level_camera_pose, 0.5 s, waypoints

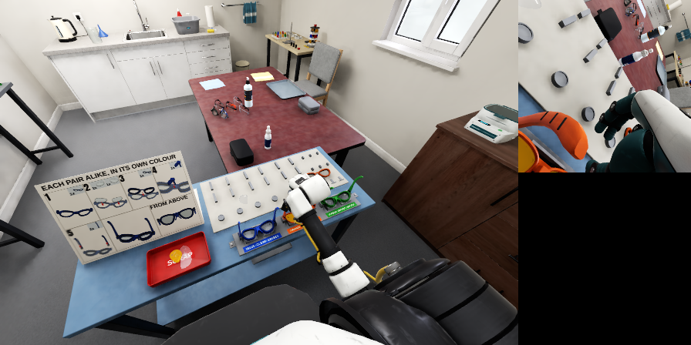R 166 649 477, 31 94 16, -45 0 89, 33, tips 15 18 125, 24 67 126, 6 65 125, -10 40 66, -21 39 59. Base. Head -23 47. Camera 714, 0 73 68, 100 0 0
R542662369531594516455500589033t500500500i500500500m500500500r500500500l500500500 B500500500 E500500

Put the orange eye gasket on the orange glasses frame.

R543663384513599510460496592015t501514498i499493499m500496499r500500499
